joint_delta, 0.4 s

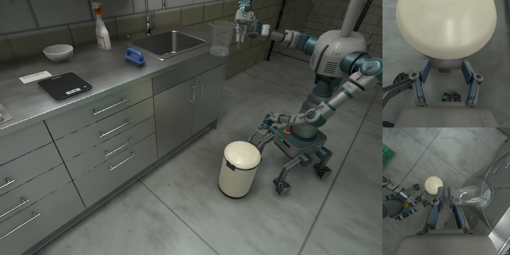R joints 108 28 -49 70 -91 101 -19, 639 -142 1100, 28 47 -84, 89 -45 5, 9. L joints 43 -5 -100 58 -2 -75 -62, 414 -45 379, 58 20 -79, 34 -94 1, 71. Torso joints 196. Base. Camera 1329 808 1441, -33 -70 -63, -92 39 5

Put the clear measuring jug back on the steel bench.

R500501500504498499500491 L490489497465490518513492 B500500500
